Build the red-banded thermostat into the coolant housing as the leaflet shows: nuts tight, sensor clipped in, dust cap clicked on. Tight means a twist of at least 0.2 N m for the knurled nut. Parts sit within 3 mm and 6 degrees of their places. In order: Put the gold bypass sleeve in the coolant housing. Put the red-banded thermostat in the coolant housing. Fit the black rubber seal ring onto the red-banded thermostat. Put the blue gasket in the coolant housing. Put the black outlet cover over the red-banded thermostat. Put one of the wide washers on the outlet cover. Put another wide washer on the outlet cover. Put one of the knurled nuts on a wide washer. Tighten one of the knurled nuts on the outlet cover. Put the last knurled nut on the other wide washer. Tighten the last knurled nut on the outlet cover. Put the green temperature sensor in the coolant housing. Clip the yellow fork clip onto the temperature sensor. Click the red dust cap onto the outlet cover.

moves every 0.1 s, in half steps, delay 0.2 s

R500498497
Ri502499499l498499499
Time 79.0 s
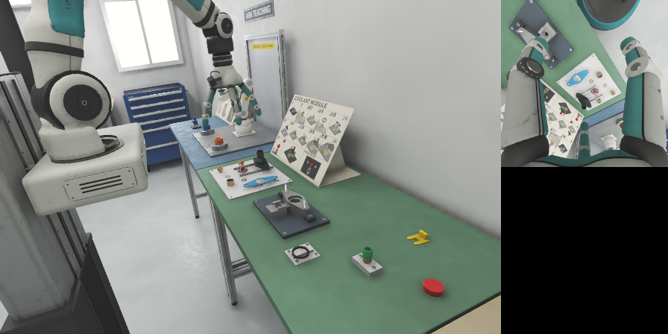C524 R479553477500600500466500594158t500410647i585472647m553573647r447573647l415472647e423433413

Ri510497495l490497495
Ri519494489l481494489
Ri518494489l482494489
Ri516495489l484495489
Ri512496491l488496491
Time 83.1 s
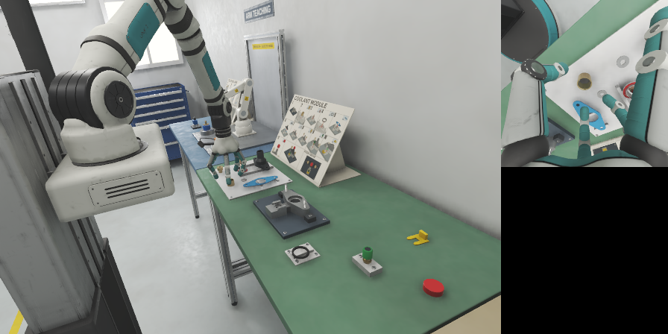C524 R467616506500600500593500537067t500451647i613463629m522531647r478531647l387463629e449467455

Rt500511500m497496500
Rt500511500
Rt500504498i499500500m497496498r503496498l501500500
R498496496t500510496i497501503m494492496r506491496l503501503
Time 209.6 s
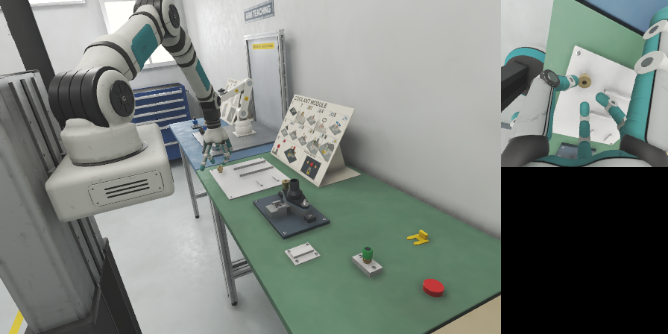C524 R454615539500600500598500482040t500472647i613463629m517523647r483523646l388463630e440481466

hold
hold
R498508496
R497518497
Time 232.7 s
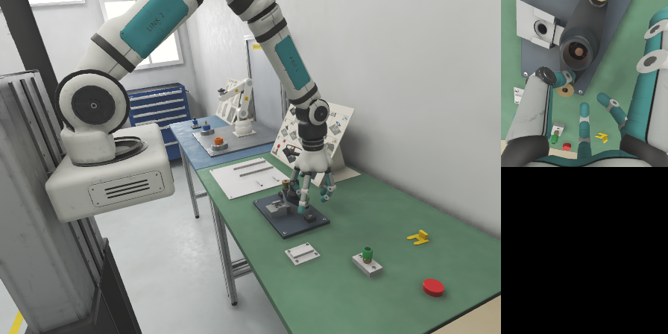C524 R537611441500600500598500481047t500467647i612464630m518525647r482525646l389464631e486463417

R448498466t500497501
R463498469t500494502
Rt500495501
hold
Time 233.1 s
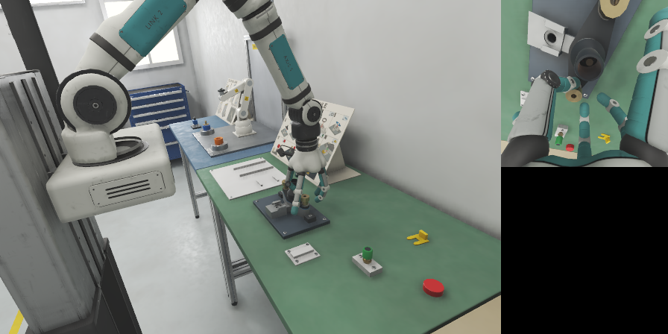C524 R529611438500600500598500481042t500473646i612464630m518525647r482525646l389464631e484459416

hold
hold
R498498496
hold
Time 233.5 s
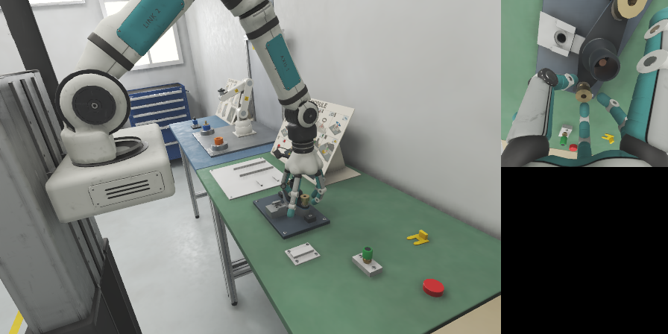C524 R529611438500600500598500482045t500469646i612464630m518525647r482525646l388464630e484459416

hold
R500498497
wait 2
R496498492500504500500t500503500m498497500r502498500l499499499
R495496488500506500500t500504500m497496500r503496500
Rt500504500
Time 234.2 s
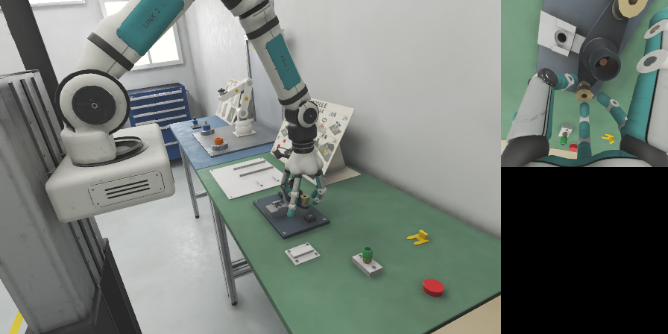C524 R529611437500600500598500481045t500469646i612464630m518524647r482525646l388464630e484459416

R497496495500502500500t500503499m498497499r502498499
R497498497t500509496i496501503m494493496r505493497l502501502
Rt500501500i501500499m499499500r500499500l499500499
Rt500504499i499500501m497497499r502497499l501501501
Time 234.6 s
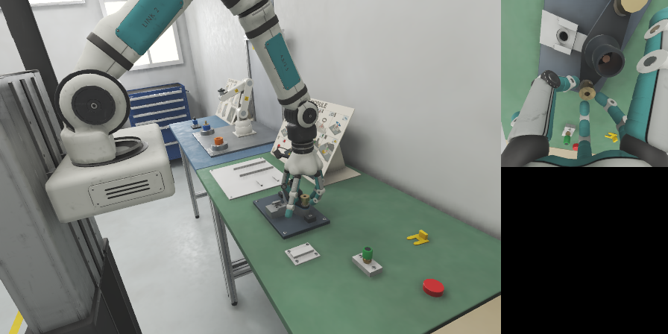C524 R528611436500600500598500478035t500474646i612464630m515520646r485521646l388463630e483459415

Rt500506497i495501504m496494497r504495497l504501503
Rt500499502i501499499m502502501r500500502l498500498
Rt500495503r500500502
Rr500500502
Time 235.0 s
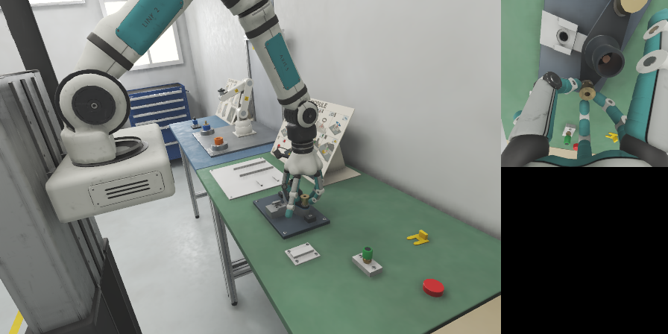C524 R528611436500600500598500478025t500480644i609465633m513518645r489516644l393465634e483459415

Rr502497501
Ri501500499r503496500
Rt500499500r503496500
Rr503495500
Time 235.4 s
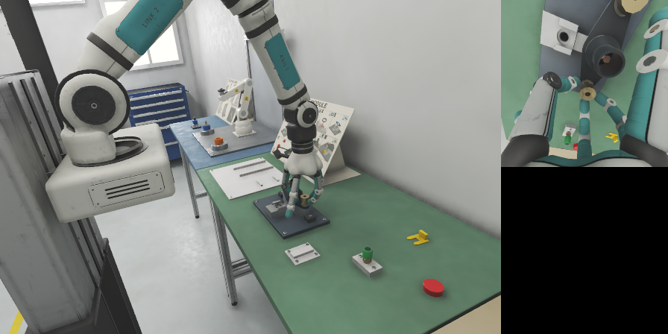C524 R528611436500600500598500478030t500475647i612463630m515520647r489516647l390465632e483459415

Rr503496500
Rt500502499m499499499r501499499
Rt500511495i497501503m495493496r505493494l499499499
Rt500519490i494502505m490487492r510487489l502500501
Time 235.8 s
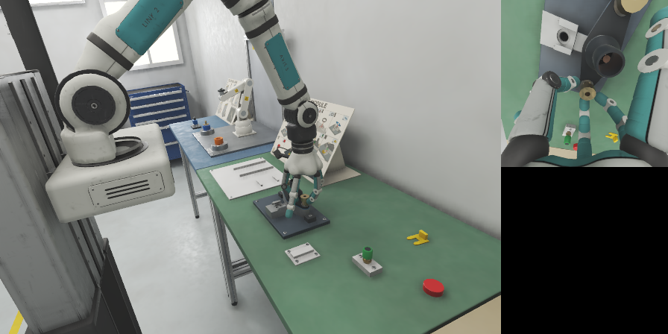C524 R528611436500600500598500478028t500474647i613463629m515520647r491512648l390465632e483459415

Rt500521487i494502505m488484489r513483486l505501504
Rt500517490i494502505m489485490l506502505
Ri494502505l506502505
Ri494502505r512485488l506502505
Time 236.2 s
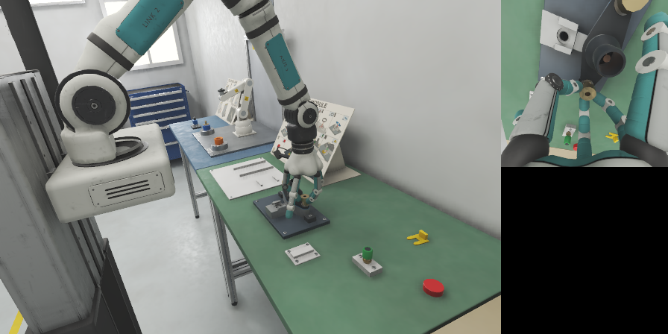C524 R528611436500600500598500478018t500483643i607465634m513517644r492510645l393465634e483459415

Ri494502504m489485490l506502504
Ri494502504l503501502
Ri494502504l502501501
Ri493502504l503501502
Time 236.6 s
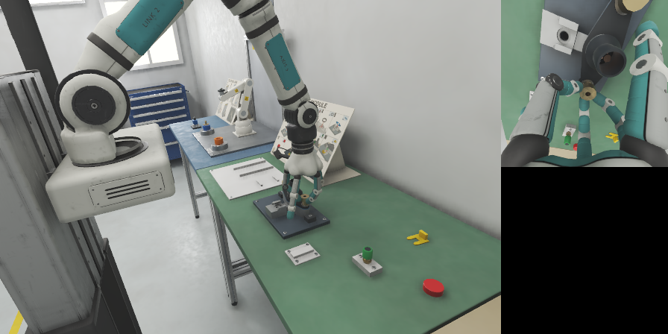C524 R528611436500600500598500478018t500483643i600467639m513517644r492510645l400468640e483459415

R500496500502502501500
R500496503502506501500l504501502
R503496505500510500500i497501501r512486488l502501501
R505496507501514498500
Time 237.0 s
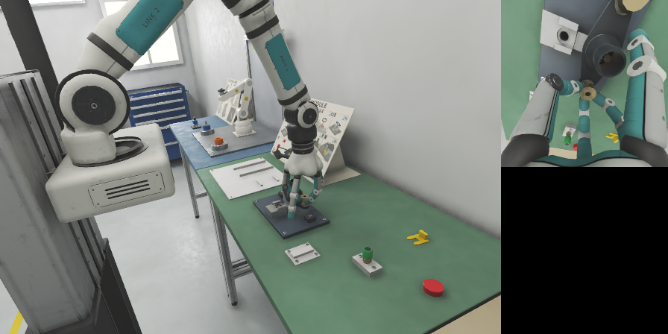C524 R528611436499600500597501478018t500483643i593470643m512517644r492510645l403469642e484459415

R506496505501518498500i497501501r513486488l502501501
R506496505501522498500
R508496506501524498500
R509496505501528498500l503501501
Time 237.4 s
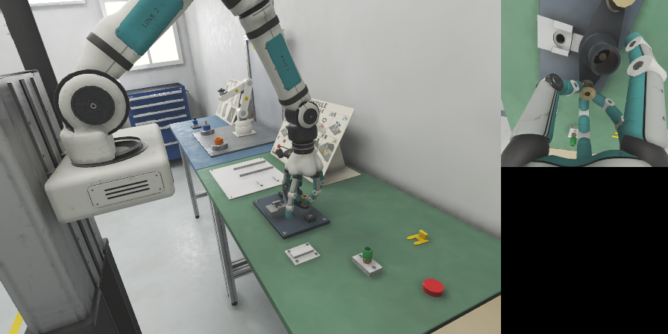C524 R528611436499600500594501467018t500482644i590471645m512517644r492510645l406470643e484459415

R507496504500530497500
R507496504500530497500
R509496505501530498500m489487491l502500501
R509496505503530497500
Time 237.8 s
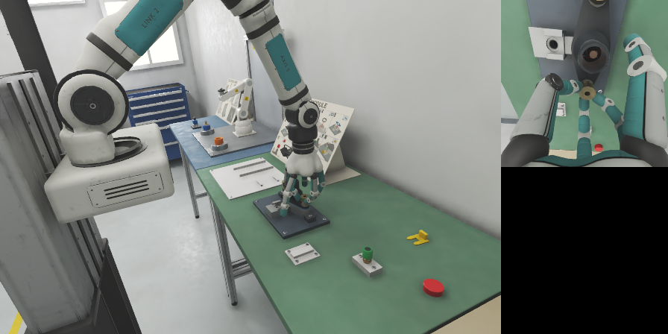C524 R528611436499600499586500449018t500482644i589471645m513516644r493510645l409471644e484459415

R510496503501530496500
R510496503500530497500
R512496505501524498500t500517489m492487492r509486489
hold
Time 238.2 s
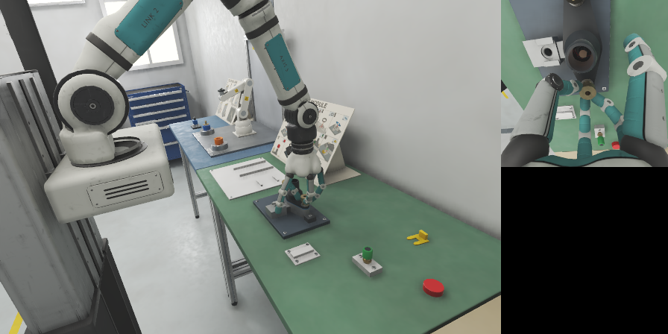C524 R528611436499600499573500432016t500482644i589471645m510516644r495510645l411471645e484459415

Rr507485490
hold
hold
R513496506501506496500m494487492
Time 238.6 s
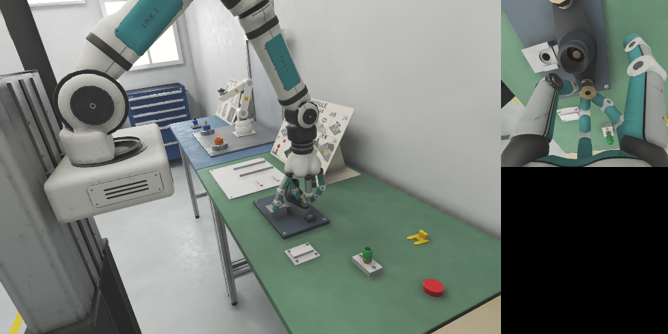C524 R528611436498600500568501427016t500481644i589471645m510516644r494509645l411471645e484459415

R516496506501510496500
R516496506503512497500
R518496507501512498500
R519496506500510497500
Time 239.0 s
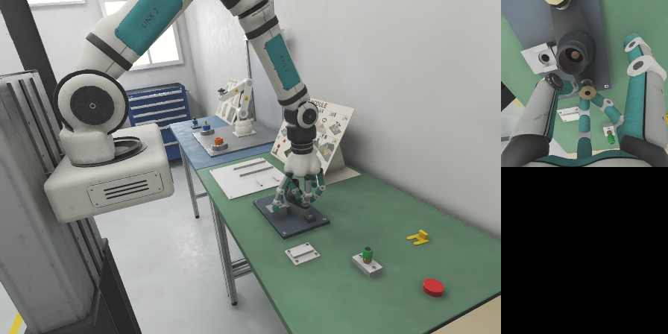C524 R528611436499600500565500424016t500481644i589471645m510516644r494509645l411471645e484459415

R519496506501510496500m492487492r510486488
hold
hold
R512496505t500515492m495491495r509489492
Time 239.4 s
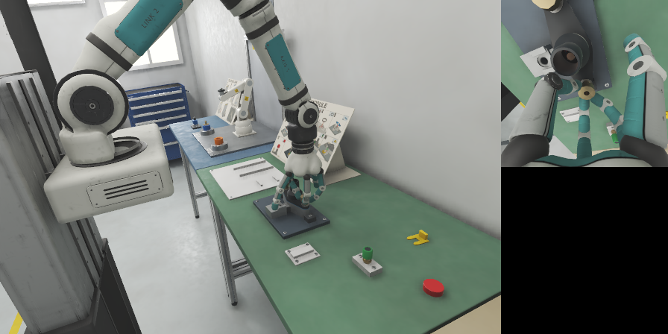C524 R528611436499600500560500420017t500480644i589471645m509515643r493509645l411471645e484460415

R506496502t500505497m499497498r503496497
R504496501500498497500t500499500m501500500r501500500
R500496500501494498500r499500500
R497496500501490498500m501500500r500501500
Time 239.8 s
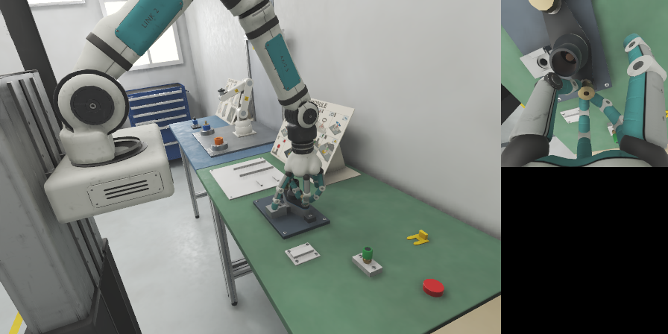C524 R528611436499600500560500420018t500479644i589471645m509516644r492510645l411471645e484459415

R497498497501486498500t500500499m501500499r500500499
R498498499501474498500t500499499m501501499r500501499
R500498497500462500500
R501498498500448500500t500499500
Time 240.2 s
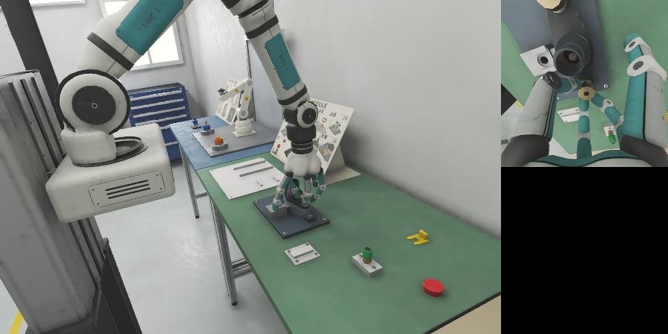C524 R528611436500600500568500426022t500478644i589471645m510518644r491511646l411471645e483459415

R501498498500438500500t500500501
R501498498500434500500t500502501m501499500
R501498498500438500500m501498500r502499499
R500498497500462500500t500502500
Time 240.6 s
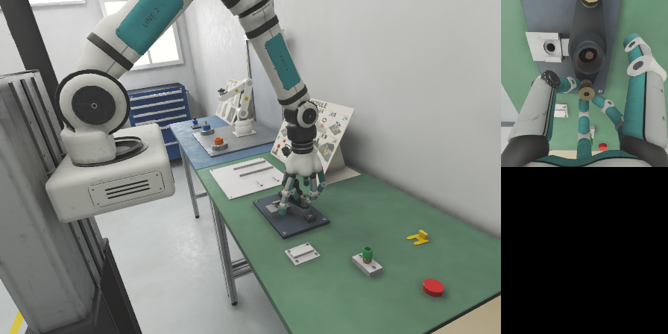C524 R528611436500600500591500460024t500477644i589471645m510519643r490512645l411471645e483459415

hold
hold
hold
Rm499497499r502499499
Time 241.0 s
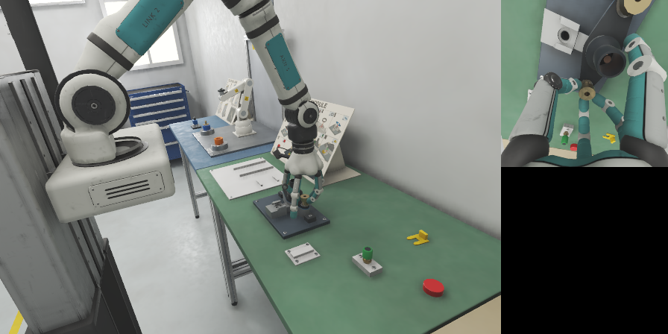C524 R529611436500600500598500482023t500479645i589471645m511519644r490512645l411471645e483459415

Rt500500502i524493484m505503503r500503501l476493484
Rt500501502
Rt500502501m504503502r499503501
Rt500505500r499501501
Rt500505500i502499498
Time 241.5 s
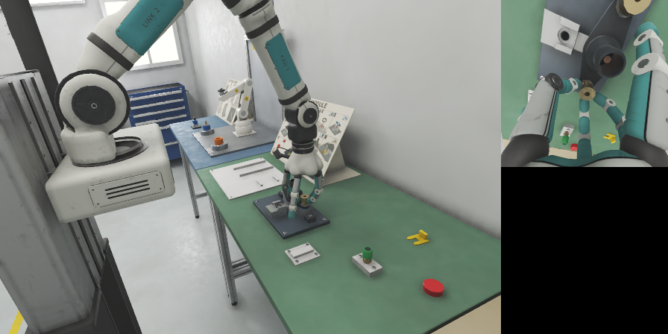C524 R528611436500600500598500481026t500479647i609465632m515521646r490514646l391465632e483459415

Rt500508496i498500501m495494497r504494497l501500500
Rt500516490i494501505m490487493r509488492l504501503
Rt500522484i494502505m487483489r512483487l506502505
Ri494502505r511485488l506502505
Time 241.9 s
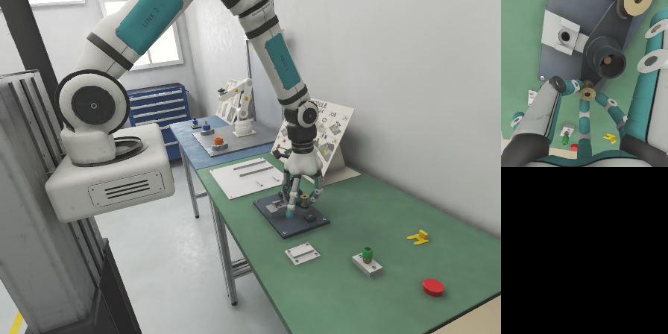C524 R528611436500600500598500481022t500483646i611464630m514519645r490513646l389464631e483459415

Rt500521486i494502505m489485490r511485489l506502505
Ri494502505r511486490l506502505
Ri494502504l506502504
Ri494502504l506502504
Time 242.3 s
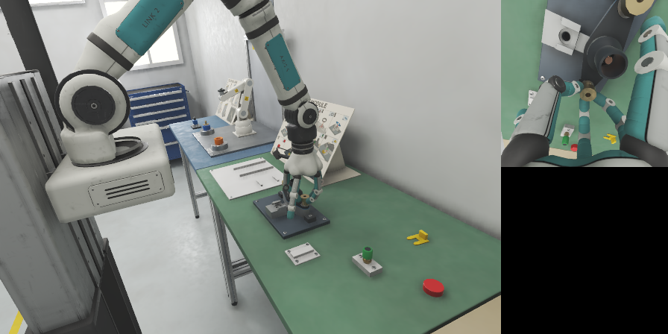C524 R528611436500600500598500482019t500484645i604466636m513518645r491511645l395466636e484459415

Ri494502504l507502504
Ri493502504l507502504
R502496501501502498500m489484490l507502504
R503494503501506498500t500520487l506502503
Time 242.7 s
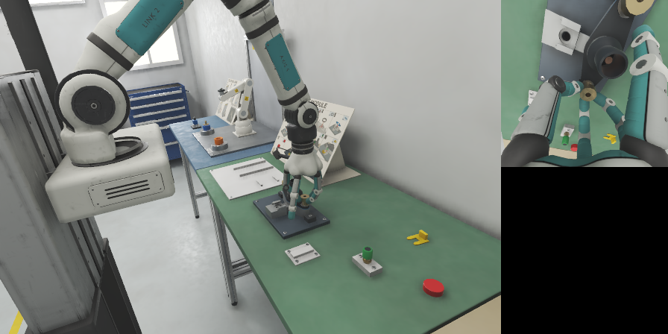C524 R528611436500600500598500482019t500484645i597468641m513518645r492511645l403469641e484459415

R503494505501510498500i496501502
R506494505501514498500
R508494506501518498500
R508494506501524498500
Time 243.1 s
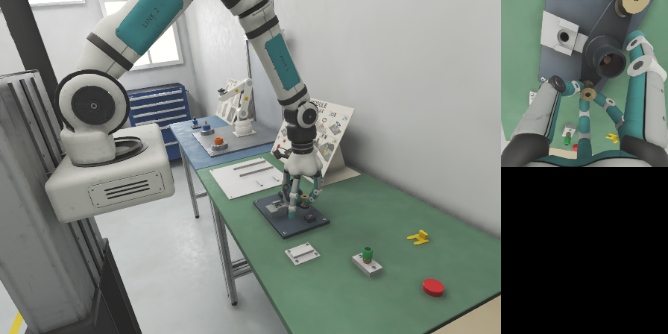C524 R528611436500600500597500477019t500484645i592470644m513517645r491511645l410471645e483459415

R509494505501528498500
R509494505501530498500i499501500m487486490r509485489l501500501
R509494505501532498500
R509496505501532498500
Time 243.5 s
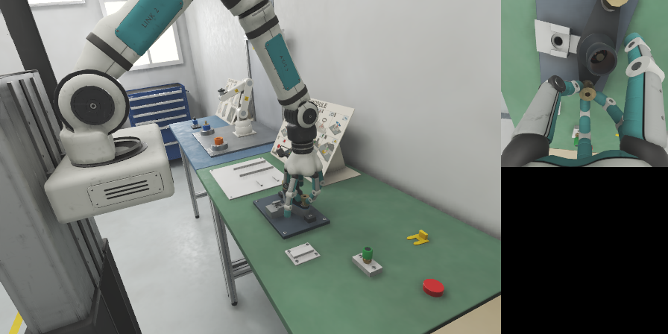C524 R528611436499600500592500460019t500483646i590470645m515516645r493512645l410471645e484459415

R509494502501534498500m485488490r508484489
R509494502501534496500
R509496502501534496500
R510494503501532498500m487488491r505483489l500500499
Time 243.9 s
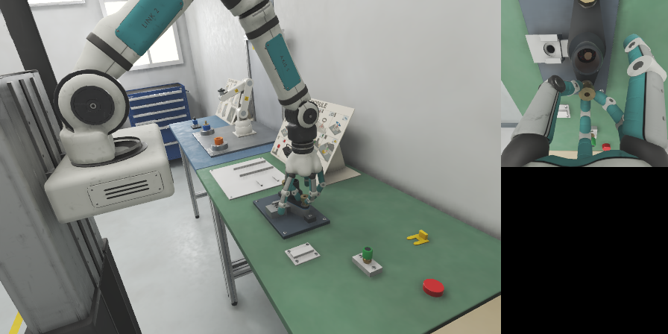C524 R528611436499600500580501440019t500483646i589471645m514516644r494513645l411471646e484459415

R510494503501526498500
hold
Rm488488491r504482490
hold
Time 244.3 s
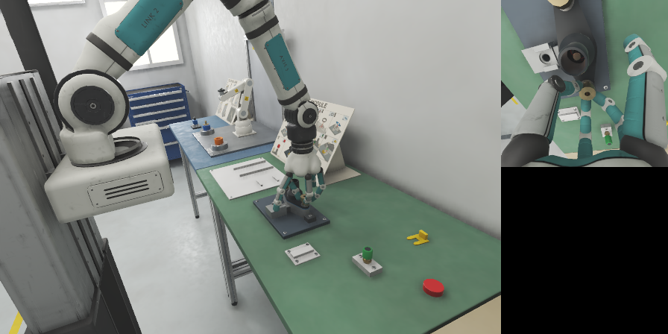C524 R528611436499600500567500426019t500483646i589471645m513516644r494513645l411471645e484459416

hold
R512496502503508497500
R512496502503514497500
R510494501500516497500t501522486r504482489
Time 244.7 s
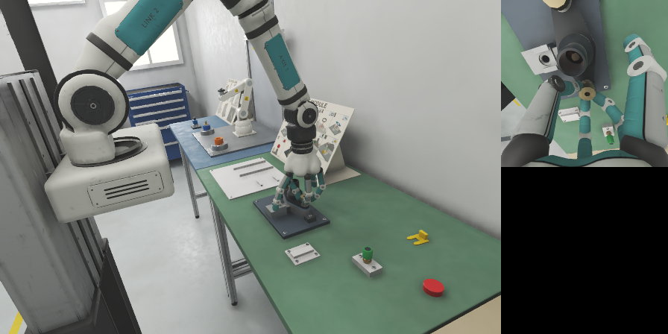C524 R528611436499600500567500426019t500483646i589471645m513516644r493512645l411471645e484459415

R512494502500516497500
R512496502
Rt501521487m487487491r509493494
hold
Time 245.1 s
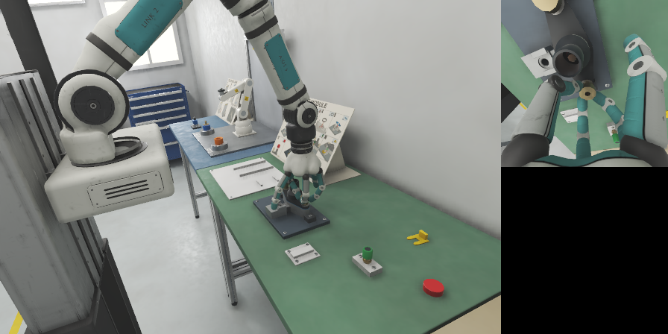C524 R527611436499600499559500420018t500483646i589471645m514516645r489505643l411471645e484459416

Rt501521486m487487490r510495494
Rt500517491m490490493r507496496
R510496501t500506497m496496498r503498499
R507496501501500498500t500499500m500501500r499500500
R504496501501496498500
R500496500501494498500t500500499m500501499r500501499
R498498499501490498500t500500499m501501500r501501499
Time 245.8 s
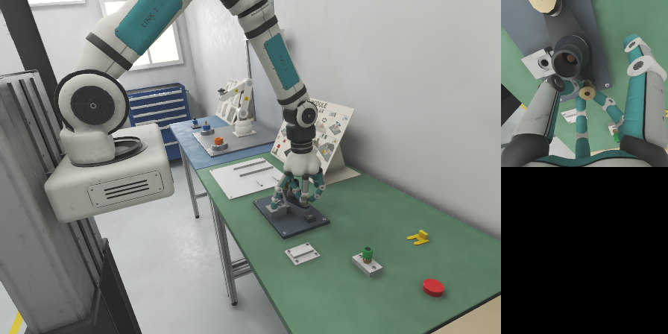C524 R528611437500600500560500420022t500480647i589471645m514517645r487505644l411471645e483459415

R498498496501484498500t500498499i502499499m502502500r500504499l498500499
R498498496500472500500t500497499m503503500r500504499
R500498497500460500500t500497500m502502500r499504500
R501498498500446500500t500499500m500501500r499502501
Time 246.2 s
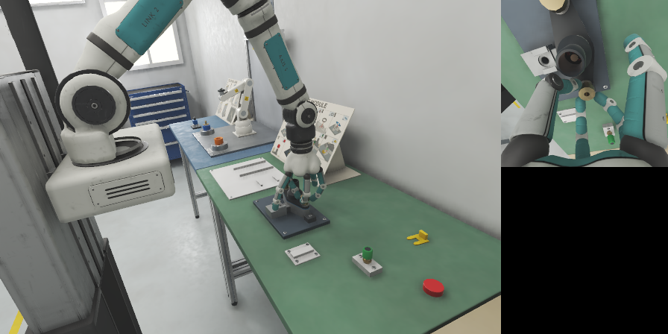C524 R528611437500600500570500429026t500478645i590471644m516519645r486509643l410471644e483459415

R501498496500436500500m499499500r500500501
R501498496500430500500t500499501i508497496m499499501r499504502l492497496
R500498497500434500500t500498501i513496493m499500501r499507502l486495492
R500498497500460500500i513496492m499500501r499508502l487495492
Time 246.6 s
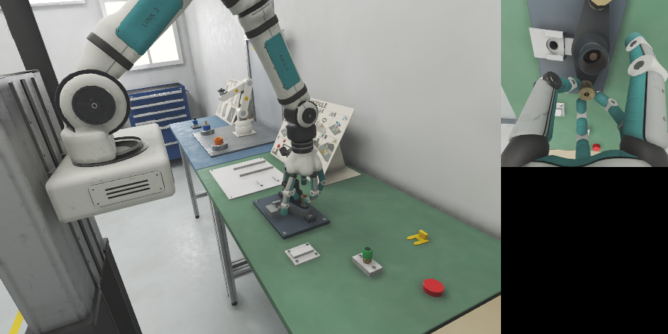C524 R528611437500600500595500468028t500477646i592470643m516520645r485511644l407470643e483459415

R500498497500486500500i512496491r500506502l489496492
Ri510497492m499500501r500504501l491497493
Ri507498494l493498494
Ri504499496m500501500
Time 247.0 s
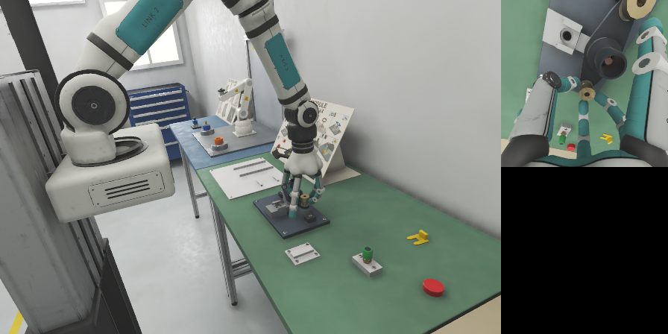C524 R528611436500600500599500486033t500475647i608465633m515520646r485519646l392465633e483459415

Rl498499498
R500498500
Rl499500499
hold
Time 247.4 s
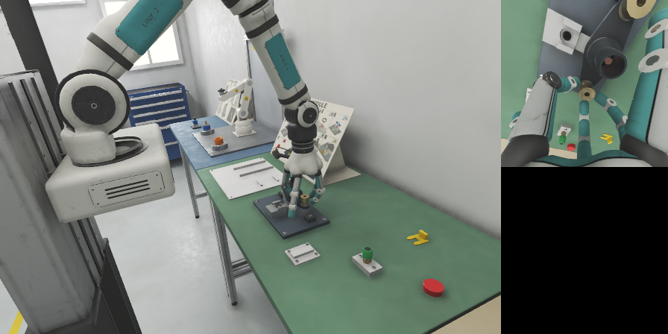C524 R529610437500600500599500485034t500475647i612464630m515521646r485520646l388463629e483459415

hold
Rt500503500m498498500r502498500
Rt500505500m497497500r503497500
Rt500505500m497496500r503497500
Rt500505500m497496500r503496500
Rt500505500m497496500r503496500
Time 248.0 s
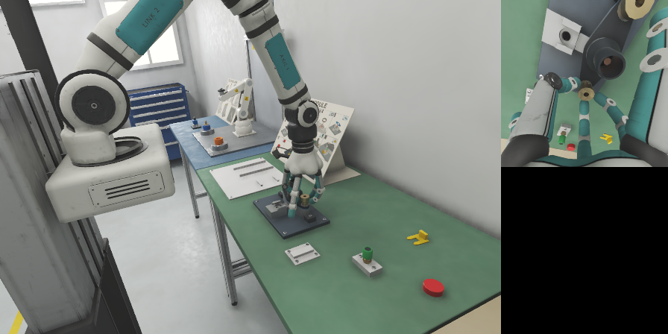C524 R529611437500600500599500485029t500479647i612464629m513519646r487518646l387464629e483459415

Rt500500499m501500500r503496500
Rt500499499m501500499r503496500
Rt500502499m499498499r500499500
Rt500511496i498500502m494491496r504495496l502500502
